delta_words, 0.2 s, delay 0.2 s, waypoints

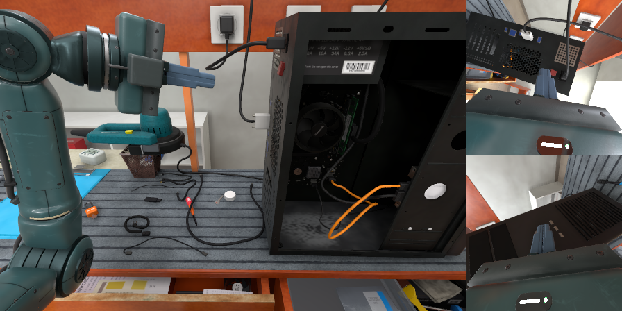R 531 144 379, -42 43 80, 19 90 -39, 0. L -43 58 349, 82 24 51, 21 -97 12, 0. Base. Head 0 29. Camera 1365, 0 48 88, 100 0 0

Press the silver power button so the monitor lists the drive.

R left 6 up 1 away 9 open 5 L right 0 tipaway 1 B500500500 E500499
